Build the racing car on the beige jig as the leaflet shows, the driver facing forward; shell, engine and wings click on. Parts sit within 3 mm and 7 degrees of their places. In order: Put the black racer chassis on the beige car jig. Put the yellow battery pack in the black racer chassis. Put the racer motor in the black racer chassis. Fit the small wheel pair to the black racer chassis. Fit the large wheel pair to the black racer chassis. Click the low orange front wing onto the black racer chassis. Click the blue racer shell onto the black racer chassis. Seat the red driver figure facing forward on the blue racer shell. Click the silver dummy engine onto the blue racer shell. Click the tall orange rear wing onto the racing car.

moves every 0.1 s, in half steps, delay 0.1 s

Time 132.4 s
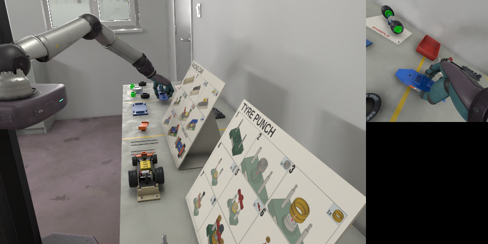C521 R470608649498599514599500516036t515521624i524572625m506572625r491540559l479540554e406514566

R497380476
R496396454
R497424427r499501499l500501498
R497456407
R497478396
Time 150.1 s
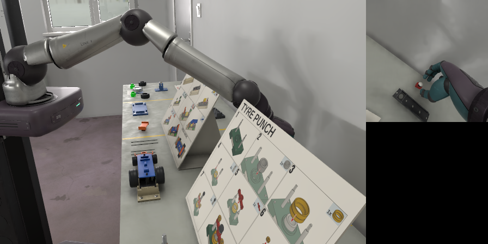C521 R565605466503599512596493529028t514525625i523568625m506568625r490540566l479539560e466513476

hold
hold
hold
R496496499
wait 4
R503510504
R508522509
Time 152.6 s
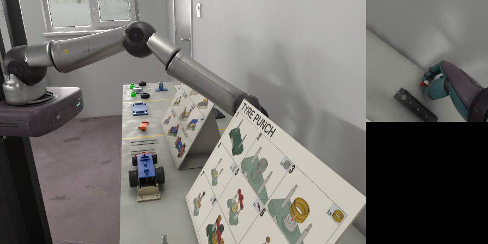C521 R567615468504599512596493529010t515535624i524559625m506560625r490540563l479539557e468521475

R497468496l500500498
R498440492r500500497l500500498
R498412488496500501500
R497384484t502513496m499495498r500501497l500501498
R494368483494502501500e480428510
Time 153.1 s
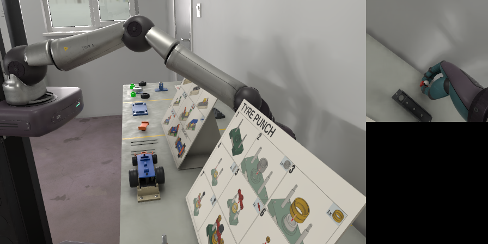C521 R567605466504599511596493529009t515535624i524558625m507560624r490540559l479540554e466513477

R480362474e469416509
R460366464496506501500r499501498l500501498e460404506
R428378452498508500500
R396396444500510498500
R368424448503510493500r500502499
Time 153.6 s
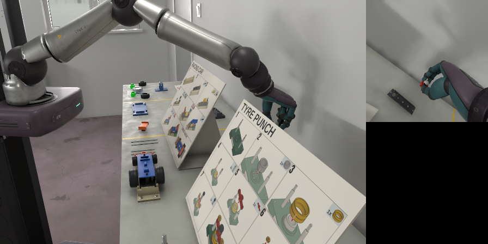C521 R560579460504600508597494526009t515535624i524559625m506560624r490542556l478542551e456492479

R347458461504506489500
R334492480505502485500
R330520499505498483500
R331540511504494481500
R330548517504492479500
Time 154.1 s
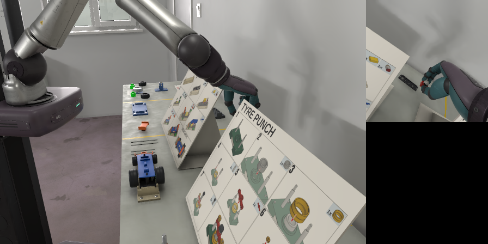C521 R530573454514598511596484522009t515535624i524559625m506560624r490543556l478542551e437470473

R332550517504496479500
R332550517504504481500
R342544517503522483500
R360536515502548489500e475480526
R382528513499568496500e482482561
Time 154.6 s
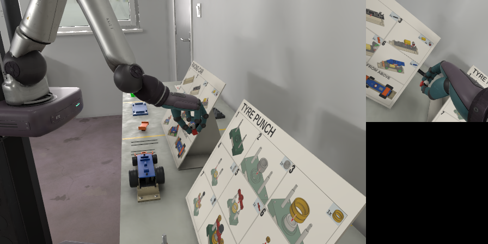C521 R498583458529595512594469518009t515535624i524559625m506560624r490543556l478542551e427463469

R410518509496578503500
R431512504495582507500
R445508501496582509500
R452506504498580511500
R456506503500576508500
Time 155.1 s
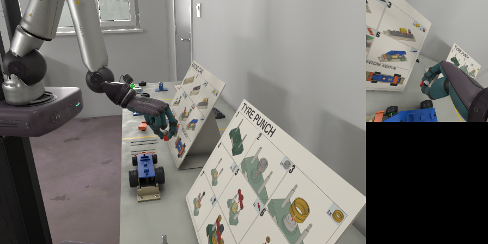C521 R481586458529596494590471467009t515535624i524559625m506560624r490543556l478542551e423461487

R460504506502572508500
R462504506503570505500
R467504507503566505500
R471506506503566505500
R473508506505564505500e493514555
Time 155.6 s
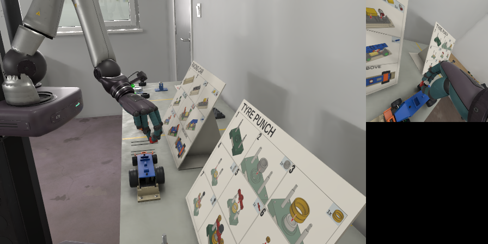C521 R473587458518597483565475428009t515535624i524559625m506560624r490543556l478542551e418462506

R475512507505566505500e508510517
R478528505505566503500e535520503
R482544504505564503500
R489552504503554504500
R493550504502542502500
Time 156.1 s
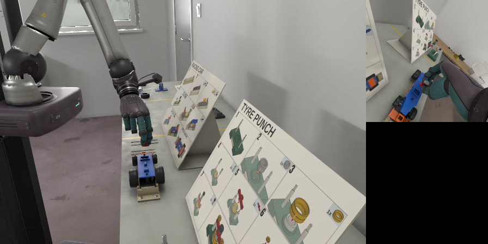C521 R468592458507598480527478406009t515535624i524559625m506560624r490543556l478542551e425467509

R496534501502526502500
R498518498500514500500
hold
hold
hold
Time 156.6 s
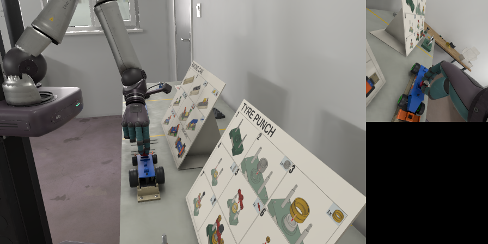C521 R467597459503598479512479403009t515535624i524559625m506560624r490543556l478542551e430471510

hold
hold
hold
R500500498
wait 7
R498500498
R496502501497500496500
R496506501
R496510501
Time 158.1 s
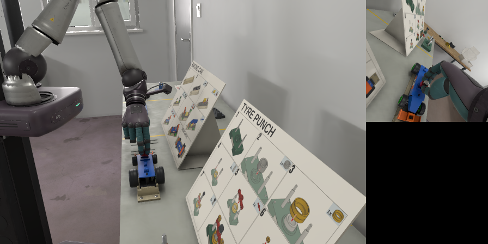C521 R467598459504597478512478403009t515535624i524559625m506560624r490543556l478542551e430472512

R496510501t502513496i498492497m500495499
hold
R498504502
R501500506
R503502505502500498500
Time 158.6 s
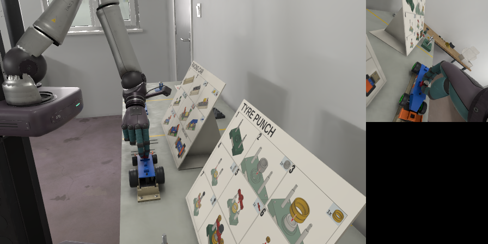C521 R467599459505597478512477403009t515535624i523559625m506560625r490543556l478542551e431473513

R500502502507500496500
R497502496513500493500
R496504493518500490500
R494506491520500490500
R494508491520500490500
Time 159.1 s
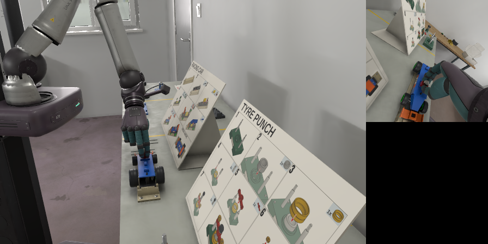C521 R467600459509599486511485402009t515535624i523559625m506560625r490543556l478542551e430472511

R494506491516500490500
hold
hold
hold
hold
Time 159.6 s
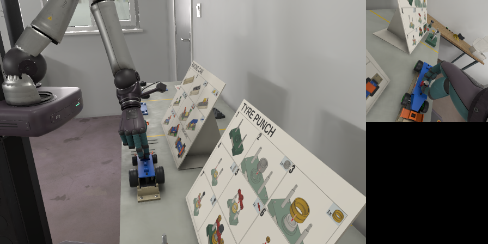C521 R467601459513599493511491401009t515535624i523558625m506559625r490543556l478542551e430470510

R498500498
R498498498t502510497i500494498m500497499
Rt501503499i500498499m500499499
Rt500499500i500501500m500501500
R500498498t500497500i499503500m500503500
Rt500495500i500505500m500505500
Rt500495500i500506500m500505500r500498504l500499504
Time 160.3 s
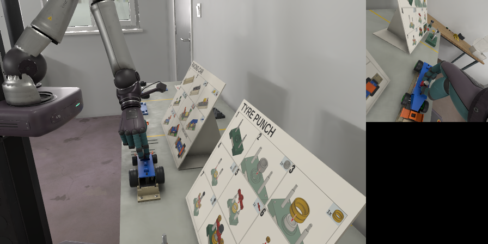C521 R467600459513599493511491401016t515531624i523561625m507562625r490543556l478542551e429470509

Rl500499503
Rr500498507l501498506
Rl500500503
Rl500500503
Rr500500502l500500502
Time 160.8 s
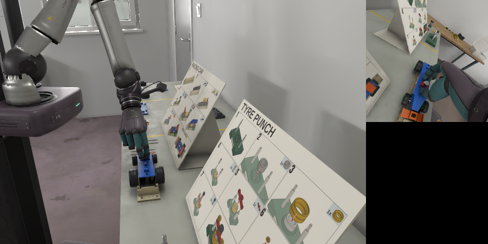C521 R467600459513599493511491401023t515528624i523566625m507566625r490541564l478540558e429470509

R498498498r500500502
Rr500500502
Rl501500501
Rr500499501
hold
Rl500499501
R498488498
R498472498e474478485
R496444503e448456468
R496418511500498502500e420438451
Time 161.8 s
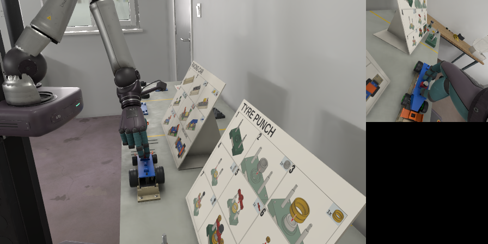C521 R467598459513599493511491401023t515528624i523566625m507566625r490540566l479539560e426467507

R496412538500490502500
R495430575501482504500
R495460611503474504500t500497500i500503500m500503500
R495484632503470504500
R495496640503468505500t500497500
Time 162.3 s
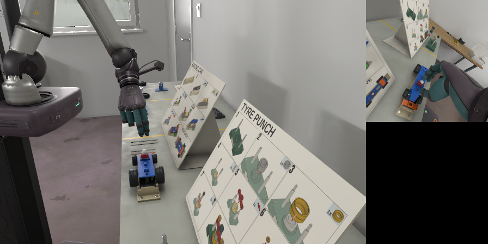C521 R466584472512599495521492402026t515526624i523567625m507567625r490540566l479539560e410457501

R493502641501468506500
R493504641501468506500e489506535
R493506641501468506500
R493506642503466505500
R493506642503466505500
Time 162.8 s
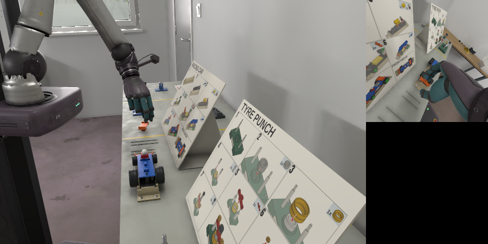C521 R465585501509600497542494410030t515524624i523569625m507569625r490540566l479539560e408459507

R493506642503466505500
R495506642501468506500
R495506642501468504500e504524548
R495506642501468504500e504526550
R493506642501468504500e504528550
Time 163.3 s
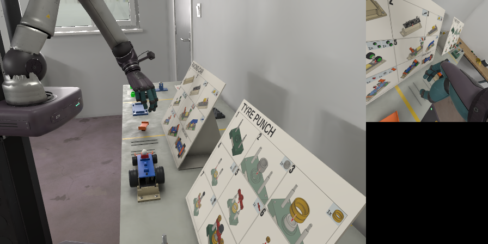C521 R464586530506600500562496422030t515524624i523569625m507569625r490540566l479539560e409463516

R493506642501468506500e508530549
R495506642501468506500
R500506643501468506500
R511506641499470504500
R527508637499474504500e526552558
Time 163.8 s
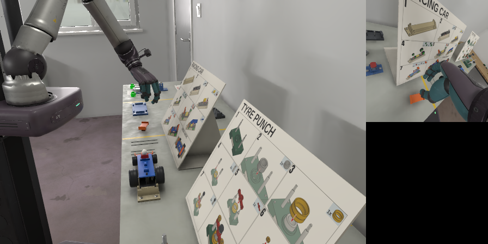C521 R464588560501600500578499438030t515524624i523569625m507569625r490540566l479539560e412470526

R549510627500478502500e533562558
R570512618500484502500e541570557
R589514604
R603516593502494500500
R610520575
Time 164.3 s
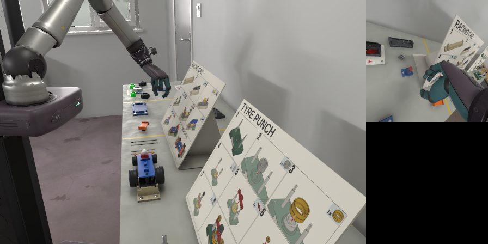C521 R476590585499600499585500448030t515524624i523569625m507569625r490540566l479539560e421484537

R610526555
R603534533
R597542512e547584519
R587546496
R579546485
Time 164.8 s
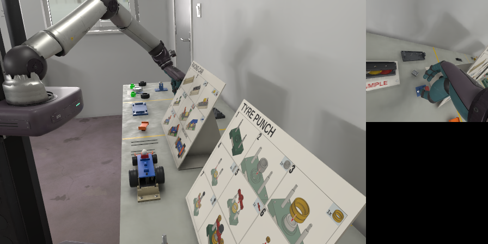C521 R497597595499600500586500449030t515524624i523569625m507569625r490540566l479539560e432501542

R562540485
R544528487
R527518490
R513508493
R505504495
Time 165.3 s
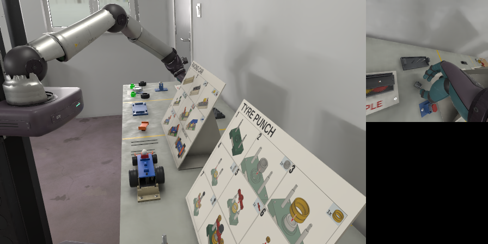C521 R508604593500600500586500449030t515524624i523569625m507569625r490540566l479539560e437509542

hold
hold
R500498498
hold
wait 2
R498510498500502500500
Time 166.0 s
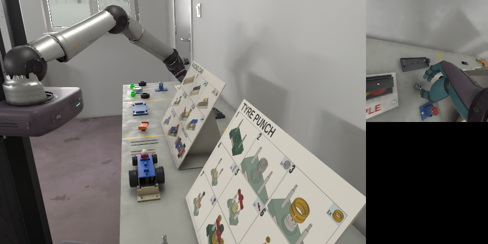C521 R509605592500600500586500449030t515524624i523569625m507569625r490540566l479539560e437509542

R496524499500506500500
R496540499
R498546498500506500500t500505500i500495500m500496500
R497546496
R497538496t500505500m500496500
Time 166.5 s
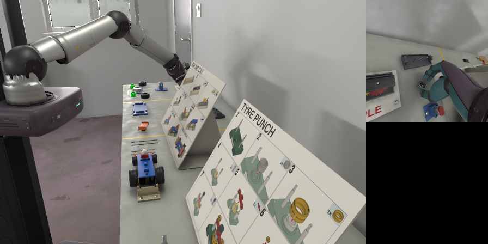C521 R509612593500600500584500446023t515528624i523565625m507566625r490540566l479539560e438515543

R497524496t500504500i500495500m500496500
Rt500504500i500495500m500496500
Ri500495500m500496500
Rt500499500i500499500m500496500
Rt500504499i500498499m500499500
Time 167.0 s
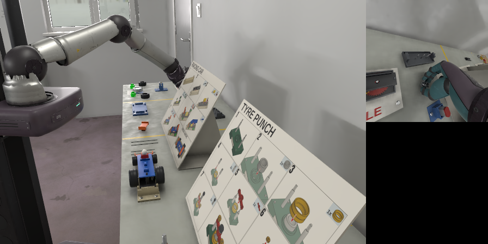C521 R509615592500600500584500446016t515530625i524561626m507561625r490540566l479539560e438518544

Rt501513496i499494498m499496498r500501498l500501498
Rt502521493i499491497m499493497r500500497l501500497
Rt502522493i498490497m499492496l501501497
Ri498489496m500491496r500500497l501501497
Rr500500497
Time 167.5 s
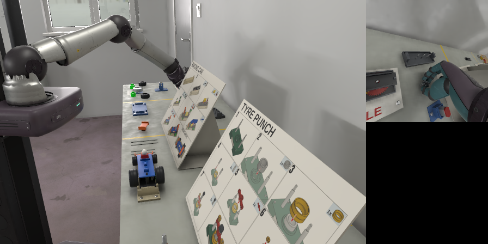C521 R509615592500600500584500446013t515533624i523560625m506561625r490540563l479540556e438518544

R496490503l500500498
R496472509r500500497l500500498
R494446520e485484507
R490418529t503520493r500501497l500501498
R471406527500496500500
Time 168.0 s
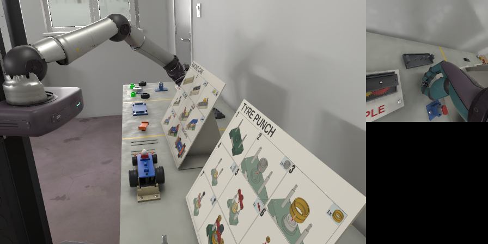C521 R508609595500600500584500446013t515533624i523560625m507561625r490540559l479540553e437515544

R443406518500492500500
R408426501500486500500r500501499l500501498
R382452484500484500500
R368474465500480500500e434388477
R365486449500478500500r499501499e431394474
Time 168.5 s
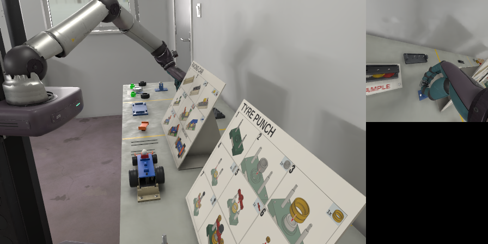C521 R491595595500600500589500454013t515533624i523560625m507561625r490541557l478542551e428495541

R376488428500478500500e433400465
R390488407498478500500e441406453
R416488385498480500500e449412443
R444488369498482500500e460420435
R466488360500482502500e467430431
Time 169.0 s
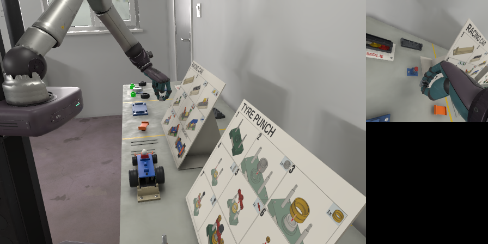C521 R471593577501600500595499467013t515533624i523560625m507561625r490542556l478542551e415475531

R482488355500484502500
R491486353500486502500
R495486352498486500500
R496486354498486500500
R495486352498486500500
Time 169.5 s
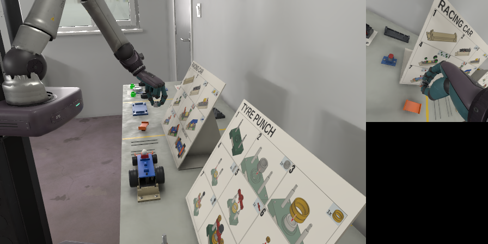C521 R469590547500600500598500478013t515533624i523560625m507561625r490542556l478542551e410463516

R495486352500486500500e471464441
R495486352500486500500
R496488354500486500500
R495488352500486500500
R494488356500486500500
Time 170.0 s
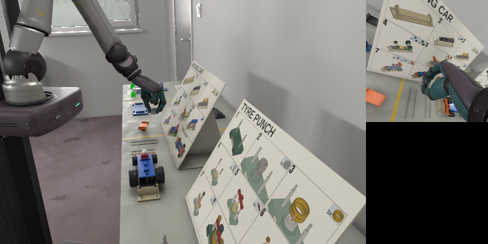C521 R469588518500600500599500488013t515533624i523560625m507561625r490542556l478542551e406457503

R493488360498486500500
R493488369498486500500
R494488376498488500500
R495488378500488500500e492490416
R498490382500488500500e489494420
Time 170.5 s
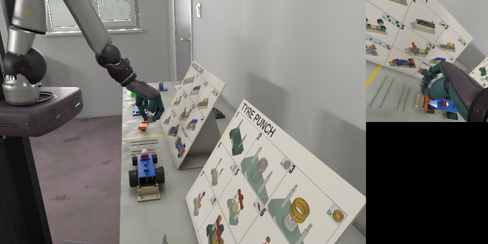C521 R469585491500600500600500497013t515533624i523560625m507561625r490542556l478542551e406453485

R496490384500488500500e486496425
R496490386500488500500e484500426
R497490388500488500500e483500428
R495490389500488500500e483504428
R495496389500490500500e486508425
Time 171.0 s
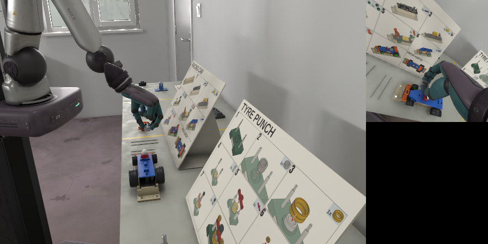C521 R469584469500600500600500505013t515533624i523560625m507561625r490542556l478542551e403453470

R495510387498490500500
R495532397500490500500
R496558423
R496572454500494500500
R499570478
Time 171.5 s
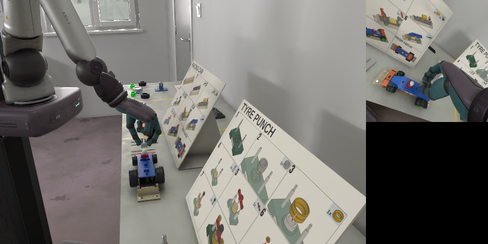C521 R469591450500600501599500511013t515533624i523560625m507561625r490542556l478542551e409458454

R498556492
R497532496
R498514498
hold
R498500500
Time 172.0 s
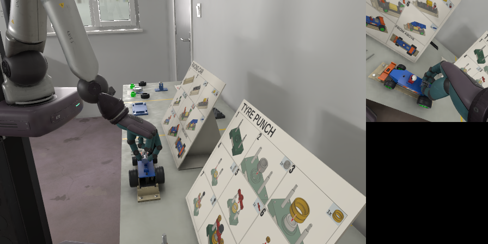C521 R468598449500600500599500512013t515533624i523560625m507561625r490542556l478542551e416463451

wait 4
R496500503i499490497m499490496r500501499
hold
hold
R498498502
R498498500
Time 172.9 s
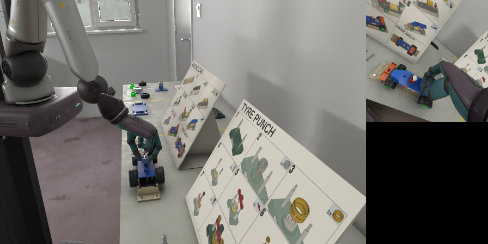C521 R468598450500600500599500512013t515533624i524560626m507561625r490543556l478542551e417463451

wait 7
R500500500502500502500
R500502500507498503500
R502506500
R500508498
R498510500
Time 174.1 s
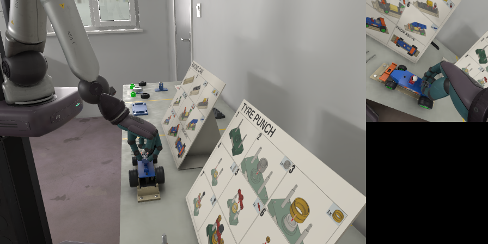C521 R469599449499600503599501512013t515533624i524560626m507561625r490543556l478542551e417464448

R498510500
R498510500
R498512500
R498512500
R498512500
